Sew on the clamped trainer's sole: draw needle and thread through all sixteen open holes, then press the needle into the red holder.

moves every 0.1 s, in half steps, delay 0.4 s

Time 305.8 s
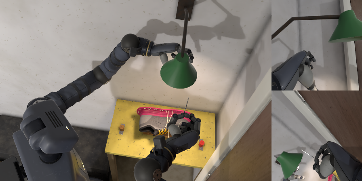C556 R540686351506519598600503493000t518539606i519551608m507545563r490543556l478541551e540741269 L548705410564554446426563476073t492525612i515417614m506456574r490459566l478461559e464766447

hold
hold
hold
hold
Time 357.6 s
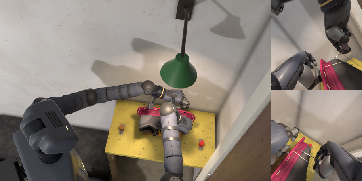C556 R561817403491599512598511484000t517540607i519550608m506544569r490541561l479540556e538770321 L566816430553584485417555514005t518467606i518439608m507456574r490460566l478461560e444807441

hold
hold
hold
hold
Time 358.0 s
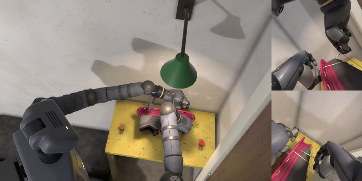C556 R561817404491599511598510483000t517540607i519550608m506544569r490541561l479540556e538770321 L566816430553584485417555514005t518467606i518439608m507456574r490460566l478461560e444807441

hold
hold
hold
hold
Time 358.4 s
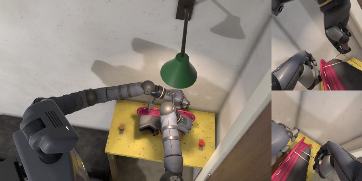C556 R561817404491599511598511483000t517540607i519550608m506544569r490541561l479540556e538770321 L566817430553584485417555514005t518467606i518439608m507456574r490460566l478461560e444807441

hold
hold
R500498503504500498500
R502498507507502498500
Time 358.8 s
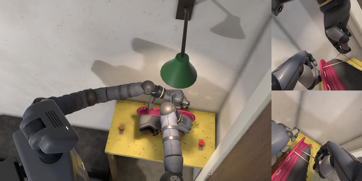C556 R561817404491599511598511483000t517540607i519550608m506544569r490541561l479540556e538770321 L566817430553584485417555514005t518467606i518439608m507456574r490460566l478461560e444807441

R503498510
R503500512
R502500514
R501500516
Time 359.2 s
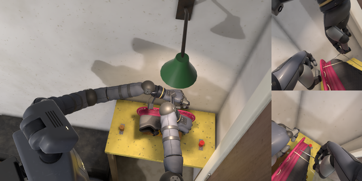C556 R561816404492599513598510483000t517540607i519550608m506544569r490541561l479540556e538770321 L566817430553584485417555514005t518467606i518439608m507456574r490460566l478461560e444807441

R502498521
R505498526
R505500534
R505500536
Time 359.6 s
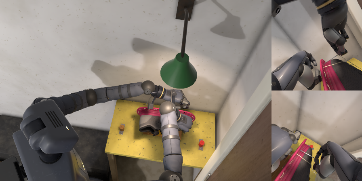C556 R561817407492599514598510483000t517540607i519550608m506544569r490541561l479540556e537770324 L566817430553584485417555514005t518467606i518439608m507456574r490460566l478461560e444807441

R504500531
R503500522
hold
hold
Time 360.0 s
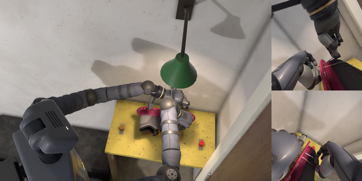C556 R562816413492599514598510483000t517540607i519550608m506544569r490541561l479540556e533769331 L566816430553584485417555514005t518467606i518439608m507456574r490460566l478461560e444807441

hold
R500500500
hold
hold
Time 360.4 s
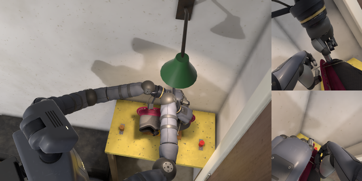C556 R563816417492599514598510483000t517540607i519550608m506544569r490541561l479540556e532769334 L566816430553584485417555514005t518467606i518439608m507456574r490460566l478461560e444807441

hold
hold
hold
hold
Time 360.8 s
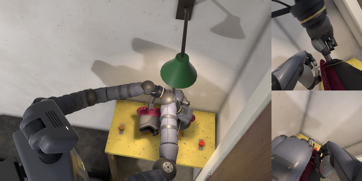C556 R563816417492599514598510483000t517540607i519550608m506544569r490541561l479540556e532769334 L566816430553584485417555514005t518467606i518439608m507456574r490460566l478461560e444807441

hold
hold
hold
Lt500495500i501506500
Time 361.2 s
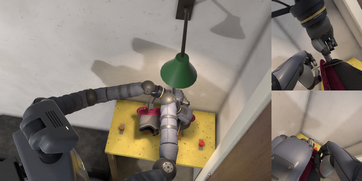C556 R563816417492599514598510483000t517540607i519550608m506544569r490541561l479540556e532769334 L566816430553584485417555514005t518467606i518439608m507456574r490460566l478461560e444807441

hold
Li501506499
Li501506499
hold
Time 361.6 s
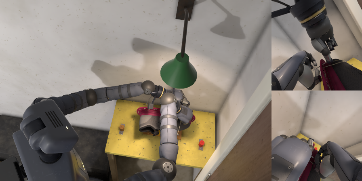C556 R563816417492599514598510483000t517540607i519550608m506544569r490541561l479540556e532769334 L566816430553584485417555514004t518467606i518439608m507456574r490460566l478461560e444807441

Lt500499500i500503500
Lt500497500i500499500
Lt500500499i500501499
L500500500t500498498i500504498m500500498r500500499l500500499
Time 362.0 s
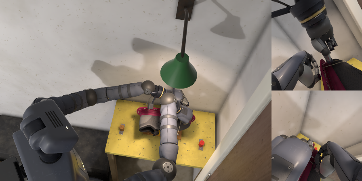C556 R563816417492599514598510483000t517540607i519550608m506544569r490541561l479540556e532769334 L566816430553584485417555514000t518462606i519447608m507456574r490460566l478461560e444807441

Lm500500497r500500497l501500497
Li501504498m500500497
Lt501497499m500500497r500500497l501500497
Lm500500497r500500497
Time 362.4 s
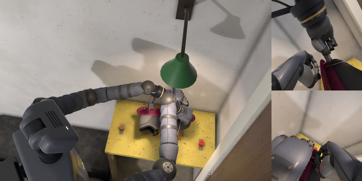C556 R563816417492599514598510483000t517540607i519550608m506544569r490541561l479540556e532769334 L566816430553584485417555514000t518462606i519447608m507456574r490460566l478461559e444807441

Lt500497499m500500497l500499498
Lm500500497r500499498
Li500504498l500499499
hold
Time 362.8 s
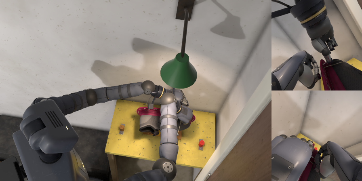C556 R563816417492599514598510483000t517540607i519550608m506544569r490541561l479540556e532769334 L566816430553584485417555514000t518461606i520449607m507456570r490460562l479461556e444807441

hold
hold
hold
hold
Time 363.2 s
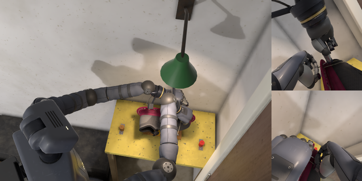C556 R563816417492599514598510483000t517540607i519550608m506544569r490541561l479540556e532769334 L566816430553584485417555514000t517461606i519449607m507456567r490459560l479460554e444807441

hold
Rt501504497
Rt500501498i500500498m500500502r500500502l500500501 Lm500500501
Rt500496499i499507499m500499504r500499503l500500502 Lm499500502r500500501l500500501
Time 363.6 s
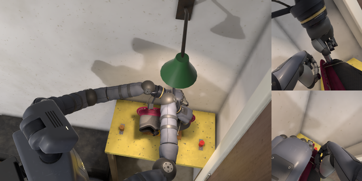C556 R563816417492599514598510483000t517540607i519550608m506544569r490541561l479540556e532769334 L566816430553584485417555514000t517461606i519449607m507456567r490459560l479459554e444807441

Rt500493501i499511500r500499503l500500503
Rt500493501i498511501m500500503l500500502 Ll500501501
Ri499505500r500500502l500500502 Lm500500501
Rt500499500i500501500
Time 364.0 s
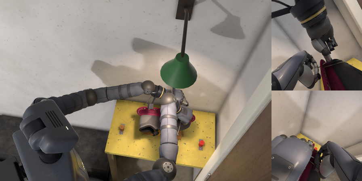C556 R563816417492599514598510483000t517539606i519552607m506544571r490541563l479539557e532769334 L566816430553584485417555514000t517461606i519449608m507456568r490459560l479459554e444807441

hold
hold
hold
L501500506
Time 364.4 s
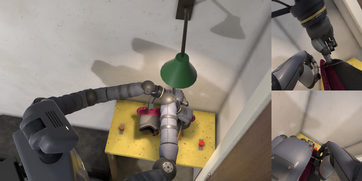C556 R563816417492599514598510483005t517532607i518562608m506544574r490540566l478539559e532769334 L566816430553584485417555514000t517461606i519449608m506456569r490459561l478460555e444807441

L503500520
L505498534
L506498542t500496498i501506496m500500499
R503498500 L509500544
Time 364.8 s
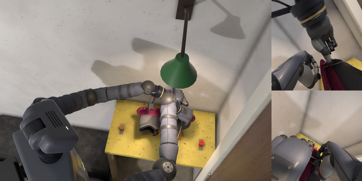C556 R563816417492599514598510483005t517533607i518561608m506544574r490540566l478539560e532769334 L566817431553584485417555514000t517461606i519449608m506456569r490459561l478460555e444807441

R510492500497498500500 L512500541t501495498r500499499l501499499
R516492499496498502500 L516498532t501494497i502507495m500500499
R516504499496498502500 L520500517
R514516498497500500500 L521500506t501493497i502508495m500499498r499500498l500500499
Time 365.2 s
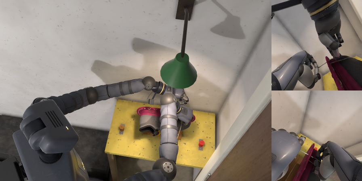C556 R563816417492599514598510483005t517533607i518561608m506544574r490540566l478539560e532769334 L568817439553584485417555514000t517461606i519449608m506456568r490459561l478460555e446804443

R510514497 L513500500
L504500501t501491496i502509494r500499498l500500498
Lt501490495i502510493m500500499
hold
